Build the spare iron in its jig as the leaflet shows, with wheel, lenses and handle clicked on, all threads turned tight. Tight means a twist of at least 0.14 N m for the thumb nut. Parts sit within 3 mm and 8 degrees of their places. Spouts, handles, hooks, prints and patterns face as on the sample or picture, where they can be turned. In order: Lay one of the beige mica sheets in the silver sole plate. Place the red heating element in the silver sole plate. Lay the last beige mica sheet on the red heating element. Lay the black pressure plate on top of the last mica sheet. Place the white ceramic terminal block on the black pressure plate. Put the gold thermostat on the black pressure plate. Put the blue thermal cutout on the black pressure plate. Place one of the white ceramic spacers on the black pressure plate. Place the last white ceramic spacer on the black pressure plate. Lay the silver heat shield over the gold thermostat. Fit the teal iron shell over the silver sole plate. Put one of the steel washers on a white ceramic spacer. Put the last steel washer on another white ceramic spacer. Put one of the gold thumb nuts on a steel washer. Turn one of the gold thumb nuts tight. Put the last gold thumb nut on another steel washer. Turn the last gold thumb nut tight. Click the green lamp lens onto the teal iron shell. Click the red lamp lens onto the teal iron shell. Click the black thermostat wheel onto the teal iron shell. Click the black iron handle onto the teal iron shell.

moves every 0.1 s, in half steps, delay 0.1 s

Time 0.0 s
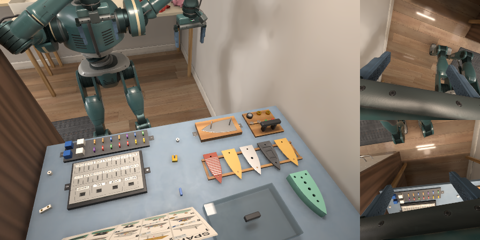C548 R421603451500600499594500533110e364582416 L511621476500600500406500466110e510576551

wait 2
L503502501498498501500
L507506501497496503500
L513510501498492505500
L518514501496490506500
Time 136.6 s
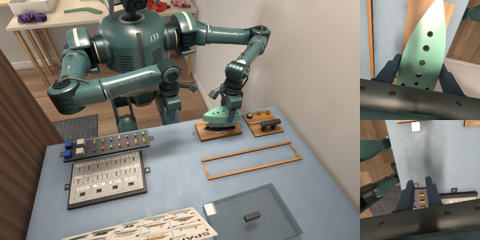C548 R491649390500600500535500406023e420600364 L548662404500600499477501597070e584610470

hold
L500502500
L500514500502500499500
L500528500
L500540500503500501500
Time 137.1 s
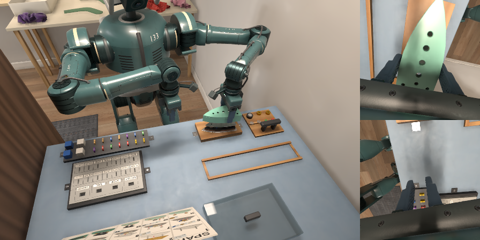C548 R491649390500600500535500406023e420600364 L548664404501600500478501597070e584611470

L500544500
L500536500
L500524500
L500518500
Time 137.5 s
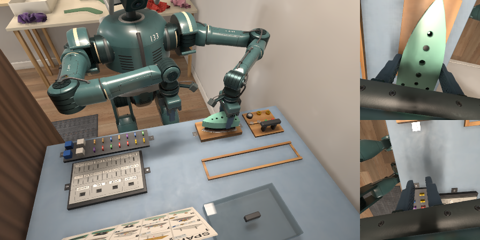C548 R491649390500600500535500406023e419600364 L548673404500600501478500597070e584613470

L500514500
hold
hold
hold
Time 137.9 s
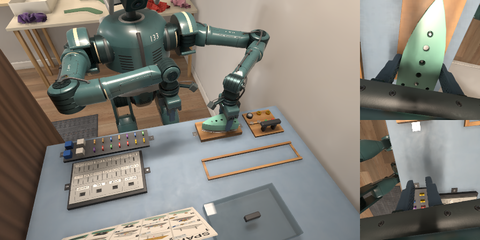C548 R491649390500600500535500406023e419600364 L548675404500600500478500597070e584614469

L500506500
L500512500
L500514500
L500510500
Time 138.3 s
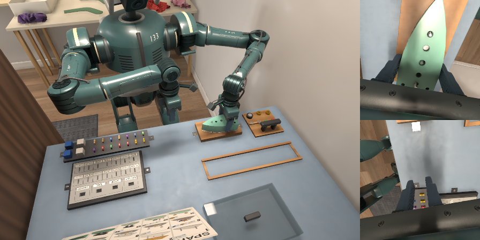C548 R491649390500600500535500406023e419600364 L548678404500600501478499597070e584615469

hold
hold
L499500498
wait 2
L500500500500500500510
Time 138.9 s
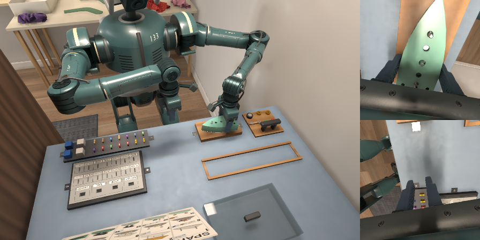C548 R491649390500600500535500406023e420600364 L548678404500600501478500597070e584615469

hold
hold
hold
L500498500
L500480500
